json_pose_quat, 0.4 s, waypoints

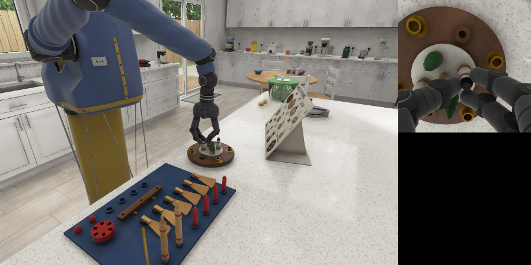R 677 125 86, -5 -2 -100, -86 -50 5, 3, tips 0 -15 176, 15 15 178, -15 5 176. Base. Camera 1274 -556 530, -62 67 -42, 73 68 0
{"arm": {"position": [0.677, 0.125, 0.086], "rotation": [0.019, 0.866, -0.499, -0.016], "gripper": 0.003, "thumb": [0.000, -0.015, 0.176], "index": [0.015, 0.015, 0.178], "middle": [-0.015, 0.005, 0.176]}, "base": [0.000, 0.000, 0.000]}

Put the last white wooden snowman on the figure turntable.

{"arm": {"position": [0.677, 0.125, 0.083], "rotation": [0.015, 0.866, -0.499, -0.019], "gripper": 0.008, "thumb": [0.000, -0.019, 0.176], "index": [0.015, 0.018, 0.178], "middle": [-0.015, 0.009, 0.176]}}
